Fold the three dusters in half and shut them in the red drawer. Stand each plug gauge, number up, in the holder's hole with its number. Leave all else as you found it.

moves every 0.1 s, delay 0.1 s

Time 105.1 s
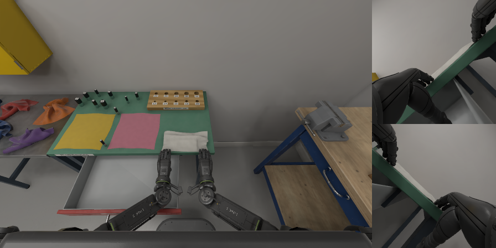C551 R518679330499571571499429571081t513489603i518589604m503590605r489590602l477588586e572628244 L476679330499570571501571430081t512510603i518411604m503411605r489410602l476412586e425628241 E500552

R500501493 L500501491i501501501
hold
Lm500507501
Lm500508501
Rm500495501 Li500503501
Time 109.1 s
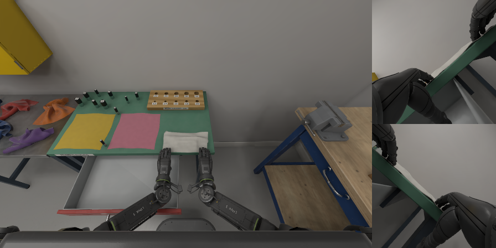C551 R518679332500571571499429571081t513489603i517590603m504592605r489590602l477588586e572628245 L476679332499571571501571429081t512510603i518409603m504408605r489410602l476412586e425628242 E500552

R500500491i501497501 L500500490i500502501m500505501
Rm499495500 Li499503501
Ri500497500 Lm500506501
Ri500496501m500494500 Li499503501
Ri500495501m500495501
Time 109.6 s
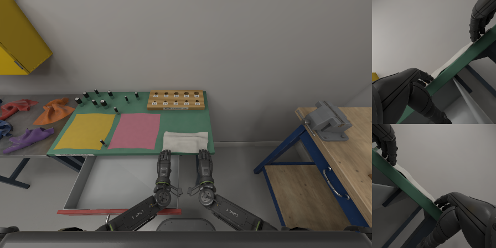C551 R518679330499571571499429571081t513489603i518590604m503591605r489590602l477588586e572628243 L476679329499571571501571429081t512510603i518410604m504409605r489410602l476412586e425628240 E500552

Ri500494502 Lm499506501
Ri499492502
R500501498i499491502m500495501 Lm500507501
Ri499490502 Lm500507501
Ri499489503m501495501 Li500503501
Ri499489503 Lm500507501
hold
L500501499i501502501m500507501
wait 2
Ri500489502
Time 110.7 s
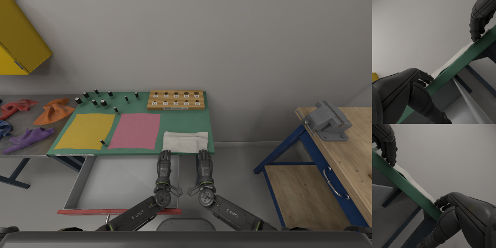C551 R518679330499570571499429570081t513489603i517586605m503589605r489590602l477588586e572628243 L476679329499570571501571430081t512510603i518411604m503410605r489410602l476412586e425628240 E500552

hold
hold
Lm500508502
hold
hold
Rm500497501
hold
hold
Li500502501
Lm499508501
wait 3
L500501499
R501501499m500498500 L500500499
R501496499 L500495499m500508500
R501490499 L500489499
R500483499i499490502 L500483499i500501500
R500479499m500501500e511497498 L500479499i500499500m500503501
R500475499m500502500e511497498 L500476499i500498499m500496500
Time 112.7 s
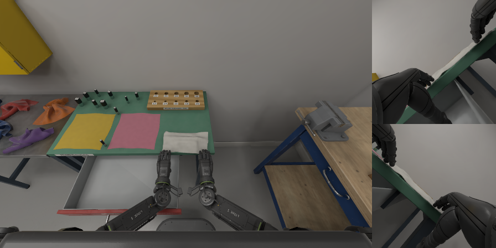C551 R518677329499571571499429571081t513489603i518581606m503588605r489590602l477588586e573628242 L476677329499571571501571429081t512510603i518413605m503416605r489410602l476412586e424628239 E500552

R500474499i500508499 L500474499m500493500
R501473500i501512498 L500472500
R500472500i501511497 L500471500e490496497
R500471500 L500471500
R500471501t500508501i500499500m500498499r500497500l500498501 L500471501t500498501i500507502m500502500r500503500l500502501
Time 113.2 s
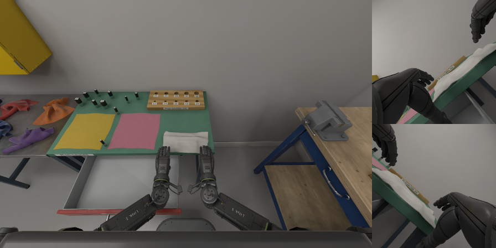C551 R518667329499571570499430571081t513489603i518586605m503589606r489590602l477588586e577627241 L476667329499571570501570429081t512511603i518411604m503411606r489410602l476412586e421627237 E500552

R501473503500500500500t500514502i500493500m500492500r500492500l500494503 L500473503500500500500t500492501i500513501m500508499r500508500l501506503
R501475506498500500500t500516501i500491500m500488500r500489500l500492504 L500475506498500500500t500488501i500515501m500511500r500511500l501508504
R501479510494500500500t500513500m500487500r500489500 L500479511494500500500t500488501i500511500m500511500r500511500
R501481514489500500500t500511500i500492499m500488500r500489500l500494503 L500482515489500500500i500511500m500512500r500511500l500506503
R501485519486500500500i500490500m500488500r500489500l500491502 L501486519486500500500i500511500m500512500r500511500l500508502
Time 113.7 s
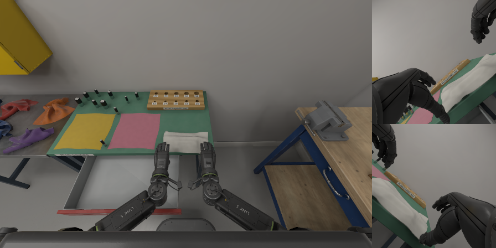C551 R519657331500573569499431573059t513505605i518576606m504578605r489579602l477580590e579626241 L476657331500572569501569428064t512500605i518427605m503421605r489421603l477419589e418626237 E500552

R501488521484499500500t500507500i500489500m500488500r500489500l500489501 L501488521484500500500t500497498i500504500m500512500r500511500l500510502
R502491524483499500500t500505500i500495500m500495500r500495500l500489500 L502490524483500500500t500493499i500504500m500505500r500505500l500511501
R502492525482499500500i500495500m500496500r500495500 L502492525482500500500t500490500m500505500r500505500l500505500
R502493526482500500500m500499500l500499499 L502494526482500500500t500499500m500502500r500504500l500505500
R501495526482500500500t501511498i500492499m500496499r500497500l500499500e497493538 L501496526482500500500t501490499i500507499m500506499e504495539
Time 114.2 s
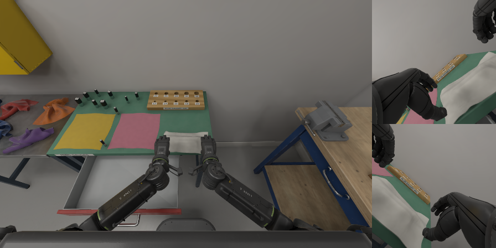C551 R519654339500585553499447585037t513515605i517565606m504564605r489566603l477565592e580625248 L476653338499585553501553415042t512490605i518436606m503435605r489434603l477433592e420626245 E500552

R500498527483500500500t500502500i500498500m500499500 L501498527482500500500t500497500i500501500m500501500
R500500529483500500500t500499500i500501500 L501500529483500500500t500495500i500499500
R500503530483500500500 L500503530483500500500
R500505531483499500500 L500505531484500500500t500499500
R500506531484499500500 L500507531484501500500
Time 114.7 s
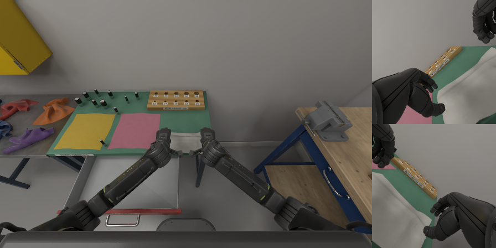C551 R520654349500595533499467595032t513518604i517562605m504562605r489563603l477564592e577623262 L477654348499595532501532405034t513484605i518438605m503438605r489437603l477435592e422624259 E500552

R500507530484500500500 L500507530484500500500
R500508529485500500500 L499508530485500500500
R499508529486500500500 L500508529485500499500
R500508527486500500500 L499508527486500499500
R500508524487500500500 L500508524487500499500
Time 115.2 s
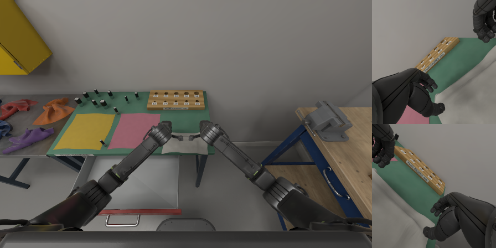C551 R520657359500599512499488599033t513517604i517562605m504562605r489563603l477564592e572619275 L476657359499599512501512401033t513484604i518438605m503438605r489437603l477435592e428621273 E500552

R500511518490500500500 L500511518490500500500
R500514511493500500500 L500515511493500500500
R500517506495500500500 L500517505495500500500
R500518502496500500500 L500518501
R500513500 L500513500498500500500
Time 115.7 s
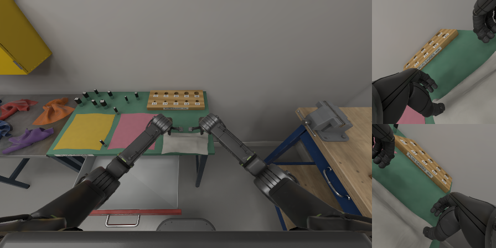C551 R520662366500600499499501600033t513517604i517562605m504562605r489563603l477564592e566616282 L477662365500600499501499400033t513484604i518438605m503438605r489437603l477435592e433617280 E500552

hold
R500503499
hold
hold
hold
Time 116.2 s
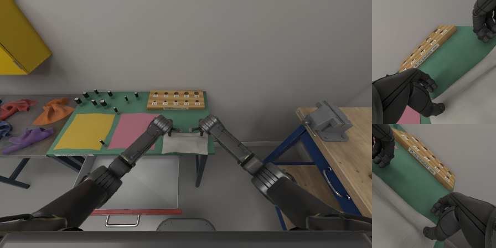C551 R520666366500600496499504600033t513517604i517562605m504562605r489563603l477564592e565616283 L477666366500600497501497400033t513484604i518438605m503438605r489437603l477435592e434617281 E500552

R500501499498500500500 L500501499498500500500
R500503499497500500500 L500502499496500500500
R500504499495500500500 L500504499494500500500
R500505499494500500500 L500505499493500500500
R500505499493500500500 L499505499493500500500
R500505498493500500500 L499504499494500500500
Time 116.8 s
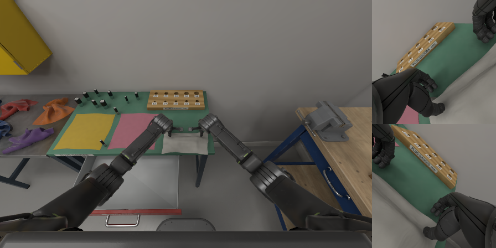C551 R520667366500600491499509600033t513517604i517562605m504562605r489563603l477564592e564615284 L477667366500600491501491400033t513484604i518438605m503438605r489437603l477435592e435616282 E500552

hold
L500501498
L500500498499500500500
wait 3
Rt500502500i500498500m500499500r500495500l500496500 Lt500497500i500502500m500501500r500505500l500504500
Rt500507499i500496499m500498499r500493500l500494500 L500500499t500492498i500504499m500502499r500506500l500506500
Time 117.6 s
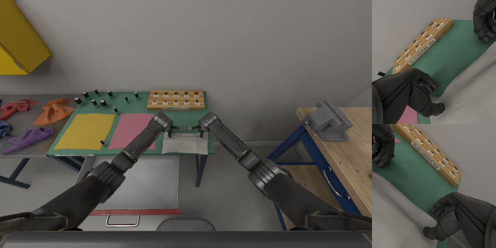C551 R519668366500599486499514599033t513517604i517562605m504562605r489563603l477564592e562614286 L476668365500599486501486401033t513484604i518438605m503438605r489437603l477435592e436615284 E500552

Rt499500500i500499500m500499500r500497500l500497500 Lt500499500i500501500m500501500r500503499l500503500
R500500499t500504500i500498500m500498500r500496500l500496500 Lt500496500i500503500m500502500r500503499l500504500
Rt500499500r500502500l500501500 Lt500501501i500501501r500498500l500499500
Rt500503500m500499500r500498500l500498500 Lt500497500i500502500r500502500l500503500
Rt501509498i500495499m500498499r500502499l500503500 Lt500501500i500501500m500501500r500498500l500498500
Rt500499500i501500500m499500500r500500499l501500500 Lt500499500i500502500r500502500l500502500
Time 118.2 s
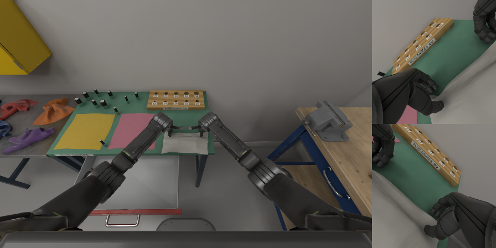C551 R519668366500599486499514599026t513521604i517559605m504560605r489558603l477559592e562614286 L476668365500599486501486401026t513479604i518441606m503440605r489442602l477441592e436615284 E500552

Rt500503500i500498500m500498500l500501500 Lt500495499i500504499m500501500r500504500l500504500
Rt499498501r500498500l500498500 L500500499t501490498i500506499m500502500
Rt500499500i499500500m501500500l500498500 Lt501486496i500508498m500504499
Rt500505499i500497499m500499500 Lt501488497m500504499r500502500l500502500
Rt500499500i500501500m500501500 Li499505499m500504499r500502500l500502500
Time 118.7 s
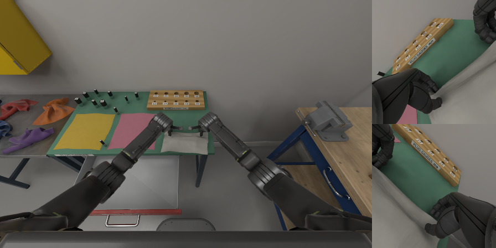C551 R519669366500599486499514599021t513524604i517556605m504558605r489557602l477558592e562614286 L476668365500599486501486401013t513470603i518447604m503443605r489447602l477445592e436615284 E500552

Rt500505499i500498500m500499500 Lr500503500l500502500
Rt501508498i500496499m500498499r500496500l500496500 Lt500501501i500501500r500503500l500503500
Rt501512496i500493498m500496499 Lt500503501r500503500
Rt501510497 Lt499504502i500499501m500500501l500502500
Rt499493503i500502502m500498501r500501500l500501500
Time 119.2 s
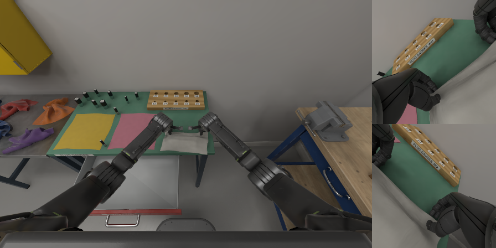C551 R519669366500599486499514599009t514532602i517552604m504556604r489553602l477555592e562614286 L476668365500599486501486401004t514465602i517451604m503446604r489450602l477449592e436615284 E500552

Rt499493503i500504502m500502501r500499500l500499500 L500500498t499505502i500498501r500498500l499498500
Rt500500501i500499500m500499500r500498500l500498500 Lt500506501i500497500r500496500l499496500
Rt500495501i500501500m500499500r500501500l500501500 Lt500506501i500497500r500495500l500495500
R500500498t500497501i500501500m500501500r500499500l500499500 Lt500502500i500499500m500502500r500498500l500499500
Rt500502500i500499500m499500500r500498500l500497500 Lt500499500i500499500m501500500r500502500l500502500
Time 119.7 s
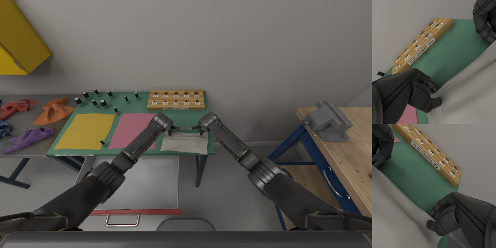C551 R519669366500599486499514599010t513531603i517552605m504555605r489551602l477553592e562614286 L476669365500599486501486401012t513472604i517448605m503446605r489449602l477447592e436615284 E500552

Rt501510497i500495499m500498500 Lt500492498i500502499m500501499r500505500l500505500
Rt501514495i500493498m500497499l500498500 Lt501487496i500505499m500502499
Rt499495501i500501501m500497501r500502500l500503500 Lt501487496i500506499m500503499
Rt499497501i500502500m500501500r500499500l500499500
Rt500502500i500499500m500499500 Li500504499
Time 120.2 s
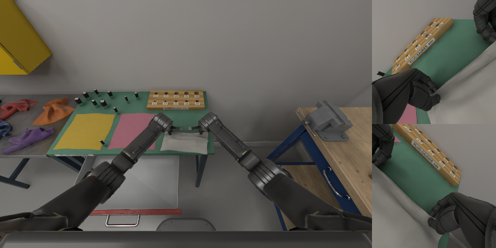C551 R519669365500599486499514599002t514536602i518549604m503552604r489550602l477551592e562614285 L476669365500599486501486401002t513464602i517451604m503448604r489451602l477450592e436615284 E500552

Rt500495501i500501500m500499500r500501500l500502500 Lt501496499i500503499r500501500l500501500
Ri500502501 Lt500499500i500502500m500501500
Lt500501500i500501500
Rt500497501 Lt500502501i500501500r500501500l500501500
Lt500503501i500499500
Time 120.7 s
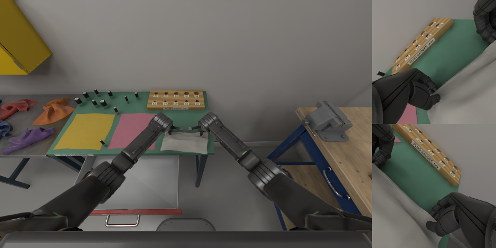C551 R519669365500599486499514599010t513529604i517551605m503552605r489551602l476554592e562614285 L476669365500599486501486401002t513464602i517451605m504448605r489452602l477451592e436615284 E500552

Lr500501500
Lt500503501
Lm500499501
hold
Li500499500
Rt500503500i500497500m500497500r500497500l500497500 Lt500499500i500501500m500501500
R500500499503500500500t500504499i500498500m500499500r500495500l500494500 Lt500494498i500503499m500502499
R500500499505500500500t501509498i500496499m500498500r500495500l501494500 Lt501489496i500506498m500503498
R500500499505500500500t500504500i500496500m500496500 Lt501488496i500506498m500503499r500501500l500501500
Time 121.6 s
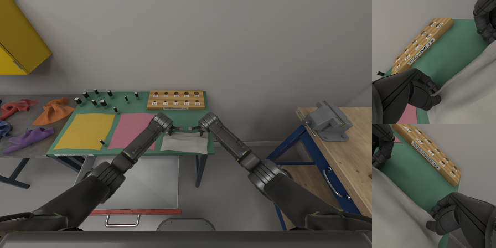C551 R520669366500599487499513599007t513530604i517550605m503550605r489548602l476550592e562614285 L476669365500599486501486401003t513466603i518451604m504449605r489453602l477452592e436615284 E500552

R500500499504500500500i500496500m500495500r500495500l500494500
Rt499501501i500496500m500495500r500495500
Rt499503500i500495500m500495500r500495500l500494500 Lm500503499
Rt499504500i500495500m500494500r500495500l501495500 Li499506498r500501500l500501500
R500500499i500494499m500493499
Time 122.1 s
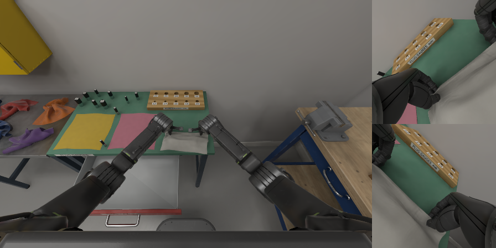C551 R519669366500600491499509600000t513533605i518546606m503545606r489542602l476543592e563615284 L476669365500599486501486401001t513464603i518451604m503450605r489454602l477452592e436615284 E500552

Rt500501500i500493498m500493499 Lt501491496m500503499
Rt500510497m501496498
Rt501516495i499491497m501494497
Rt501522492i498489496m501494496 Lm500503499
hold
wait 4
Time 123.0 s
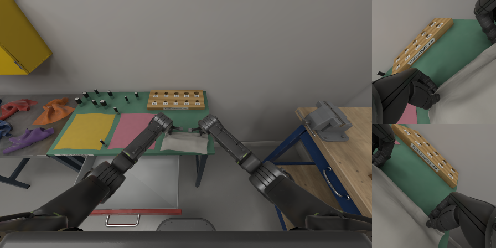C551 R519669366500600492499508600000t512532606i517544606m503543607r489539602l477540592e563615284 L476669365500599486501486401000t513464603i517451604m503451605r489455602l477453592e436615284 E500552

hold
R501499499 L500498499
R501497499e503498503 L500495499501500500500
R501494499 L500493499e495498501
R500492498 L501491498502500500500
R500490498 L500490498502500500500
R500489498501500500500 L500490498502500500500
R500488498 L499490498502500500500
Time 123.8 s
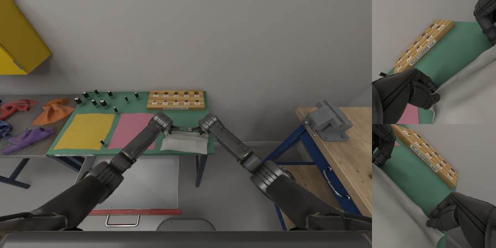C551 R519667365500600491499509600000t512532606i516544606m503543607r489539602l477540592e564615284 L477666365500599488501488401000t513463602i517451604m503451605r489455602l477453592e435615283 E500552

R500488498 L500489498502500500500
R500489498 L500489498502500500500
R500489498 L500489498502500500500
R500489498 L500489498502500500500
R500489498501500500500 L500490498502500500500
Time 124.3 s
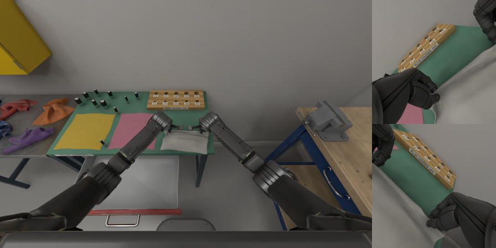C551 R520663365500600492499508600000t512532606i516544606m503543607r489539602l477540592e565614284 L477663365500600490501490400000t513463602i517451604m503451605r489455602l477453592e433615283 E500552

R500490498 L500491499502500500500
R500492499 L500492499502500500500
R500494499 L500494499
hold
hold
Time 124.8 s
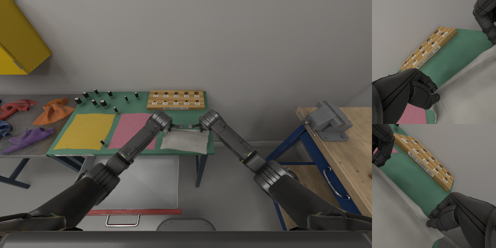C551 R519660365500600493499507600000t512532606i516544606m503543607r489539602l477540592e566614284 L477660365500600492501492400000t513463602i517451604m503451605r489455602l477453592e432616282 E500552

hold
hold
R500497498501500500500 L500496498501500500500
R500494498 L500493498502500500500
R500491497502500500500 L500491497
R500489497503500500500 L500489497503500500500
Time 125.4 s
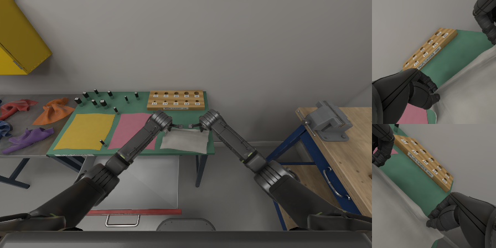C551 R519658365500600494499506600000t512532606i516544606m503543607r489539602l477540592e567614284 L477658364500600494501494400000t513463602i517451604m503451605r489455602l477453592e432616282 E500552

R500488496503500500500 L500489497
R500488496503500500500 L500488496503500500500
R500487496503500500500 L500487496503500500500
R500487496503500500500 L500486496504500500500
R500486496503500500500 L500486496504500500500
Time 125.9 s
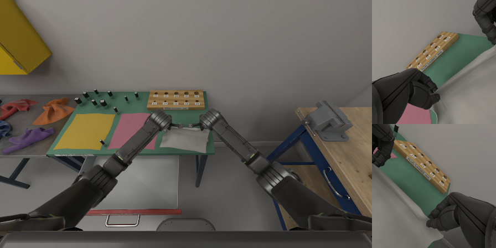C551 R520655364500600497499503600000t512532606i516544606m503543607r489539602l477540592e568614283 L477655364500600497501497400000t513463602i517451604m503451605r489455602l477453592e430616281 E500552

R500485496504500500500 L500485496504500500500
R500485496504500500500 L500485496503500500500
R500484496504500500500 L500484496504500500500
R500484496504500500500 L500484496504500500500
R500484496504500500500 L500484496504500500500
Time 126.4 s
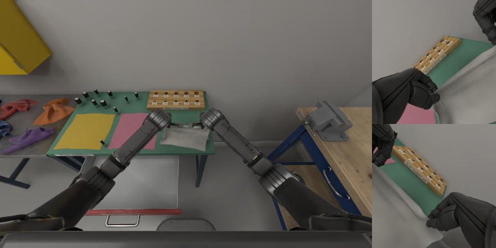C551 R520649363500600502499498600000t512532606i516544606m503543607r489539602l477540592e570615282 L477649363500600502501502400000t513463602i517451604m503451605r489455602l477453592e429616280 E500552

R500484496504500500500 L500484496504500500500
R500484495504500500500 L500484495504500500500
R500484495504500500500 L500484495504500500500
R500484495504500500500 L500484495504500500500
R500484496504500500500 L500485496504500500500
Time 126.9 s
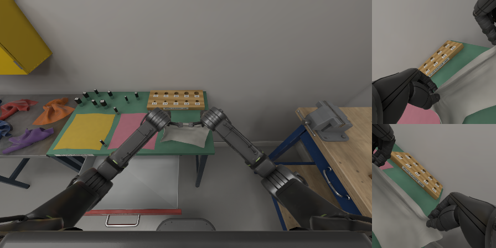C551 R520643362500600508499492600000t512532606i516544606m503543607r489539602l477540592e572615281 L477643361500600508501508400000t513463602i517451604m503451605r489455602l477453592e427617279 E500552

R500484496504500500500 L500485496
R500485496503500500500e505497501 L500485496503500500500
R500486496503500500500e505497502 L500485496503500500500
R500487496503500500500 L500486496504500500500e495497502
R500487496503500500500 L500487496
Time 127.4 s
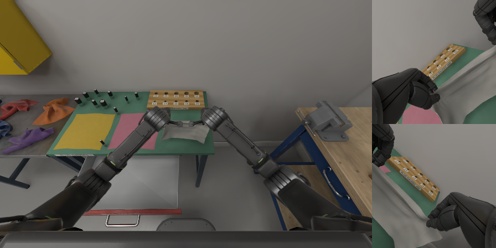C551 R520638361500599512499488599000t512532606i516544606m503543607r489539602l477540592e573614281 L477637360500599512501512401000t513463602i517451604m503451605r489455602l477453592e426617279 E500552

R500487496503500500500 L500487497503500500500
R500488497503500500500 L500488497503500500500
R500489497503500500500 L500489497503500500500
R500490497503500500500 L500490497503500500500
R500492497 L500493497
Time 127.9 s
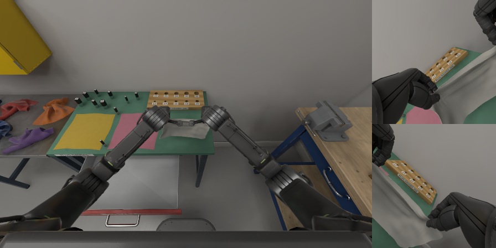C551 R520633360500599516499484599000t512532606i516544606m503543607r489539602l477540592e575614281 L477633360500599516501516401000t513463602i517451604m503451605r489455602l477453592e425616279 E500552

hold
hold
hold
hold
hold
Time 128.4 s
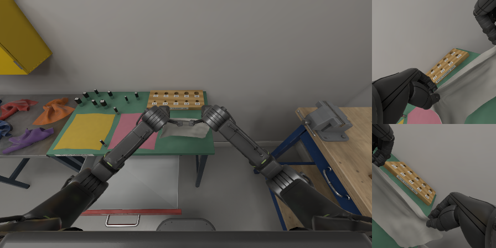C551 R520632360500598517499483598000t512532606i516544606m503543607r489539602l477540592e575614281 L477632359500599517501517402000t513463602i517451604m503451605r489455602l477453592e424616279 E500552

hold
hold
L500499499
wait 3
R499499493502500500500 L499499493502500500500
R497499487503500500500 L497500487503500500500
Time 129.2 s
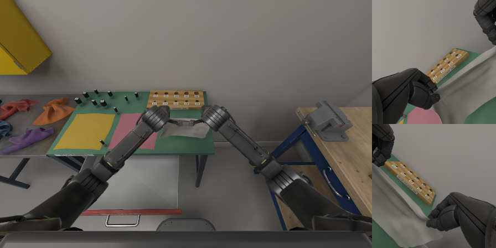C551 R520632360500599517499483598000t512532606i516544606m503543607r489539602l477540592e575614281 L477632359500599517501517401000t513463602i517451604m503451605r489455602l477453592e424616279 E500552

R495500481505500500500 L495500481505500500500
R495501478505500500500 L494500478505500500500
R494501476506500500500 L494500476506500500500
R494501475506500500500 L494501475506500501500
R494501475506500500500 L494501474506500501500
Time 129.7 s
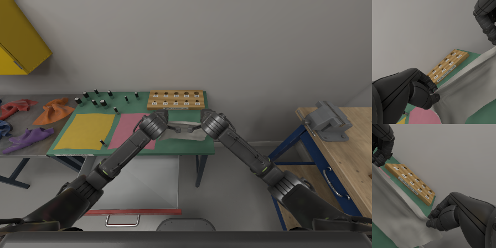C551 R518632354500597522499478597000t512532606i516544606m503543607r489539602l477540592e576616277 L475632354500597522501522403000t513463602i517451604m503451605r489455602l477453592e421618273 E500552

R494501474506500500500 L494501473506500500500
R493501472507500500500 L493501472507500500500
R492501471507500500500e500511477 L493501472507500500500
R492501471507500500500e495515471 L492501471507500500500
R491501471507500500500e489517466 L492501471507500500500
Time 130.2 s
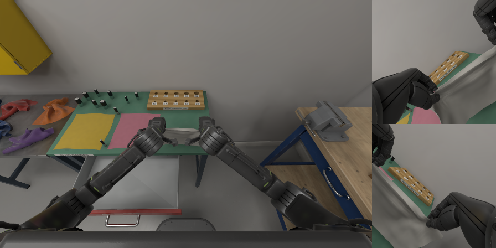C551 R516632345500595531499469595000t512532606i516544606m503543607r489539602l477540592e577620269 L473632344500595531501531405000t513463602i517451604m503451605r489455602l477453592e415620264 E500552

R489502472508500500500e485518462 L490502472507500500500
R487502473508500500500e481518461 L488502473507500500500
R485503476507500500500e477517463 L484503476507500500500
R482503478505500500500e473515465 L481503479
R479503482e468513470 L478503482504500500500
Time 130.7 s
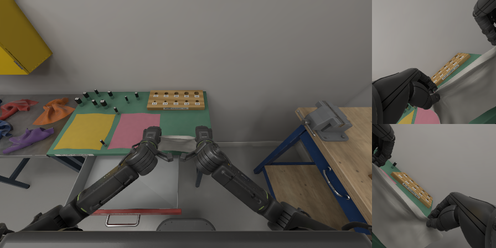C551 R512633336500592539499461592000t512532606i516544606m503543607r489539602l477540592e572626256 L469633336500592539501539408000t513463602i517451604m503451605r489455602l477453592e409620253 E500552

R475504485e469509478 L476504485
R472505488 L473504488
R470505491 L470505491
R468505492 L468505493e469476487
R467505493 L467505494
